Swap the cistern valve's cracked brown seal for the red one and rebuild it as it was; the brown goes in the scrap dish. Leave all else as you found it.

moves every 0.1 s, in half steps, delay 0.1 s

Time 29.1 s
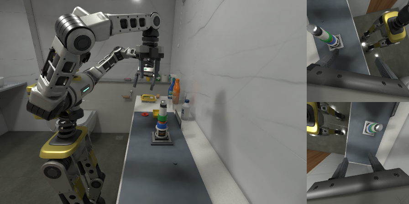C520 R501530414500600500592500540060e449491369 L490561472482588456407500538110e440514539

R521528530500538500500e524516520 L511550505484464504500e484540539
R521528530500538500500 L511550505485464502500e480542538
R522526528500538500500 L512552503485466502500e480548538
R521526530500536500500 L510550500483466502500
R521526530500536500500e520516526 L513546497484466500500
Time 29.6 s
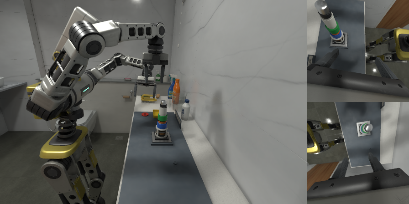C520 R508538423500600499600500503060e454494376 L493576473498579438400500503110e436526549

R524528529500538498500e525522523 L515544491486466499490e482540524
R524528529500538498500 L515540483486466499500
R521526530500536500500 L516536477484464498500
R521526530500536500500 L518532469484464496500e499520506
R521526530500536500500e522526526 L521530464487464495500e506514500
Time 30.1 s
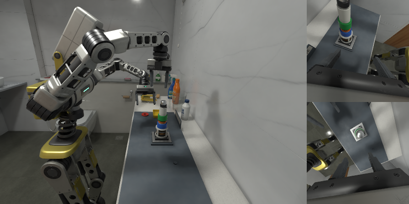C520 R513544430500600499596500472060e460500385 L497586469518570431404500474100e433534553

R522528528500538500500e522528526 L523528458487464493500e516504492
R522526526500536500500 L523524458487466493500e525490484
R517522523500528498500 L516518467489474495500e523482483
R510514517500518498500 L511510480491482496500e519476480
R508512510500514500500 L508510485495486497500e516480484
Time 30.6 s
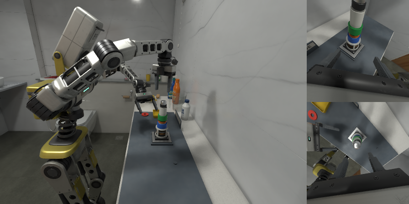C520 R518551437500600500583500444060e464506391 L502592460541561432415500448100e439531549

R508512510500512500500e511516507 L504510483495488497500e517502490
R508512510500512500500e511516505 L507510481495488497500
R508522508500512500500e510516502 L513512481495484497500
R506540508500510500500 L521516481493476494500
R504542507500508500500 L528516480492474492500
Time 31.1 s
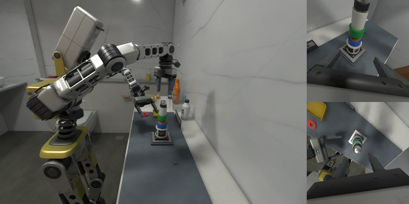C520 R520557440500600499576500435060e466510393 L505596454554556437424500436100e443543549

R503522503 L529512483492476492500
L522508487493482494500
L512504495495490497500
hold
hold
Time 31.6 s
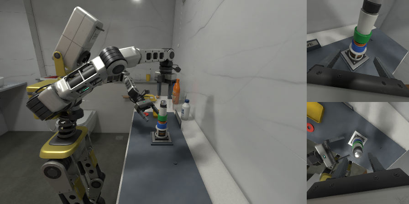C520 R521560440500600500574500433060e467510393 L509598451564550442433499426100e446554548

hold
hold
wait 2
L512510486502500499500
R500504500 L527522474
R500516500502500500500 L536528464
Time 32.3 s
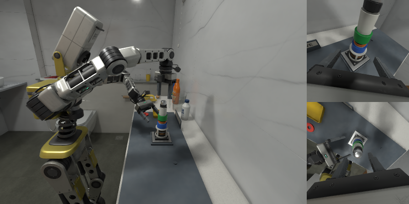C520 R521560440500600500574500433060e467510393 L513601447564550442433501426100e449556545

R500530500 L538530462
R500534500 L536530462
R500534500 L535526466e528532464
R500528500 L527520474e519524474
R500520500 L516516484
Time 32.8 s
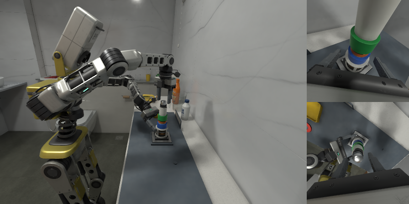C520 R521568440500600500574500433060e468512391 L522607439564550442433501426100e457563535

R500510500 L508506494
hold
hold
R500500500500500500460 L500500500500500500460
hold
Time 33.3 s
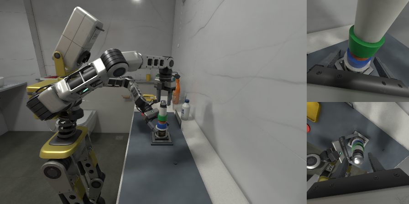C520 R521569440500600500574500433049e469512390 L523608438564550442433501426098e458564534

hold
hold
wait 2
L500514500
R500498500 L500526500e492534500
R500488500 L500528502e492534498
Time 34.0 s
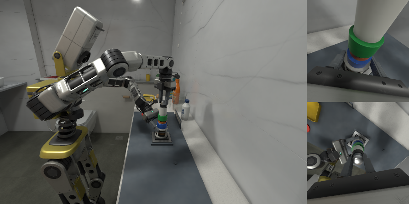C520 R521569440500600500574500433030e469512390 L523608438565549442433501426071e457566534

R500478500
R500466500
R500464500
R504474501
R504478501
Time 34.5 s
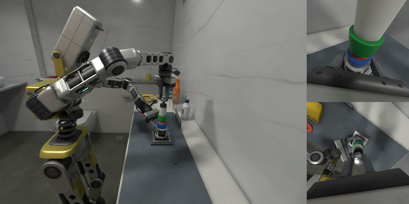C520 R520563440500600500574500433030e468511391 L523608438565548441433501426071e457568535

R502488500
R502496500
hold
hold
R504502499
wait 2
R507504498
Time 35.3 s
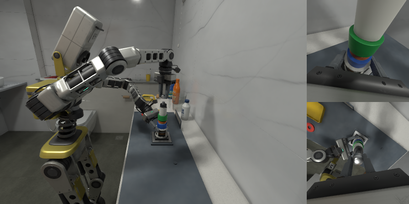C520 R520561440500600500574500433030e467511392 L523608438565548441433501426071e457568535

hold
R506502500
hold
hold
R497484487500506500500
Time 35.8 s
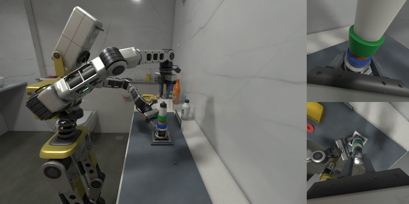C520 R521561440500600500574500433030e468511392 L523608438565548441433501426071e457568535

R489468468500512500500
R478474441500522500500
R471492419500532502500
R468506414501538502500e480474398
R470516422502538500500
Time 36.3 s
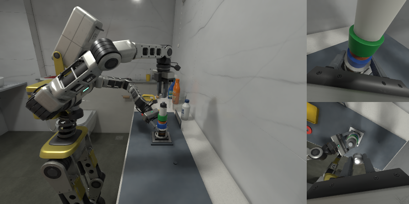C520 R515556426500600500560500420030e463502374 L523608438565548441433501426071e457568535

R477530436500536500500
R484542451498536501500e493506445
R490556467500536502500e502516457
R494566476500538502500e508522467
R494570482500538502500e513526474
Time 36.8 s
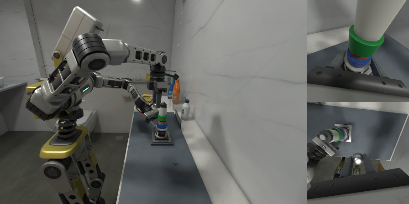C520 R510567413500600501530501404030e461504359 L523608438565548441433501426071e457568535

R498570485500536500500e515530473
R498572485500536500500e516532475
R496572484500538500500e516534475
R496572483500538500500e516536477
R496570484500536500500e513532483
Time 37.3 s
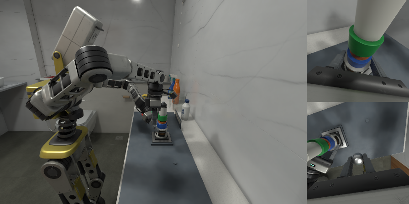C520 R508585408500600500495500400030e465513353 L523608438565548441433501426071e457568535

R496572484500536500500e515538483
R498572485500538500500e515538483
R498570483500538500500e515542483
R496572484500536500500e514544485
R495580486500532500500e515554483
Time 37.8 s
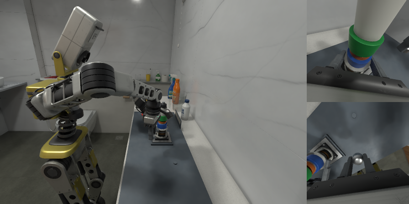C520 R506604404501600500462500408030e469523348 L523608438565548441433501426071e457568535

R499588487500528500500e517558490
R500582492500516500500e517554498
R501570496500506500500e513552497
R502548500
R502530500
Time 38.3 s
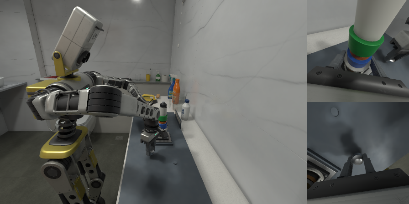C520 R505625402500600500447500415030e473537347 L523608438565548441433501426071e457568535

R504514501
hold
hold
R502502500
hold
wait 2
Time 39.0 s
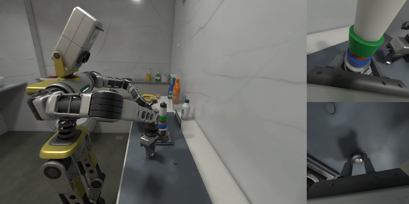C520 R505627402501600500447501415030e473538347 L523608438565548441433501426071e457568535

R502502499500500500525
hold
hold
hold
R502492500
R502468500
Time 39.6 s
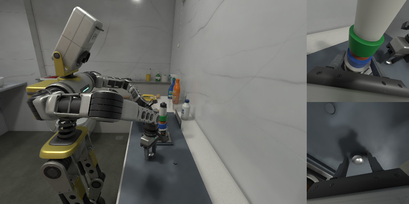C520 R505627402501600500447501415055e473537347 L523608438565548441433501426071e457568535

R503440503500506502500
R508416510500516502500
R509406515500524500500
R510406519500532500500
R511412521500536500500
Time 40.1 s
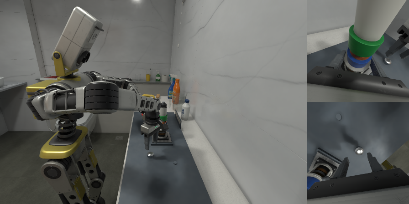C520 R506607404501600500436501423055e470527346 L523608438565548441433501426071e457568535

R513416524500536502500
R513416524500536502500e490456524
R513416522500538500500e489454526
R511416521500538500500
R511416521500536500500
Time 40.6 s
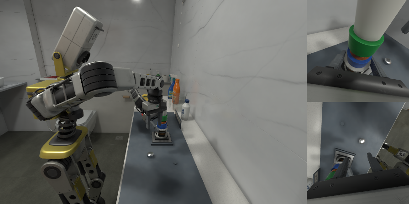C520 R509581411501600500412501453055e467516353 L523608438565548441433501426071e457568535

R513418522500536500500
R515420524502538500500
R516426529501538502500
R519438538500536502500
R522454551500536500500
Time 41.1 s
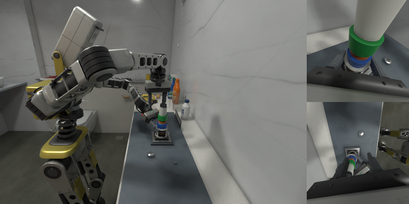C520 R511562417500600500402500482055e466508363 L523608438565548441433501426071e457568535

R528472563500536500500
R534486570500536500500
R536498577500536500500
R534512570500532500500
R525534549500522500500
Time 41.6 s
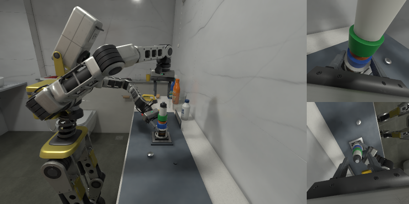C520 R518556435500600500401500516055e469511387 L523608438565548441433501426071e457568535

R516542525500512500500
R508526508
hold
hold
R504502499500500500500
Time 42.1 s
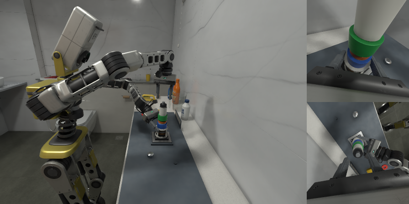C520 R521562440500600500403500524055e470514390 L523608438565548441433501426071e457568535

hold
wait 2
R502518500
R504536501
R504544501
R504542499
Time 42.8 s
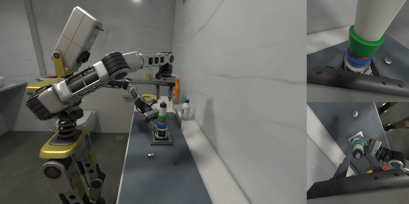C520 R521568440500600500403500523055e471516389 L523608438565548441433501426071e457568535

R504534499
R504524499
R502514500
hold
hold
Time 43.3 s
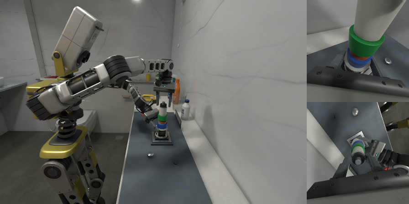C520 R521573440500600499403500524055e472517388 L523608438565548441433501426071e457568535

R502502500502500500468
hold
hold
hold
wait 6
R502500500500454500500
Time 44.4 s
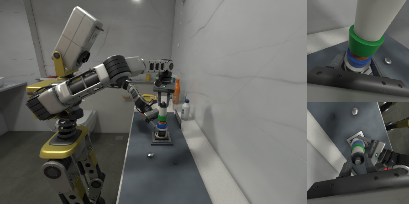C520 R521573440500600500403500524034e472517387 L523608438565548441433501426071e457568535

R502500500500408500500
R502500500500388500500
R502500500500386500500
R502500500500386500500
R502500500500386500500e502506499
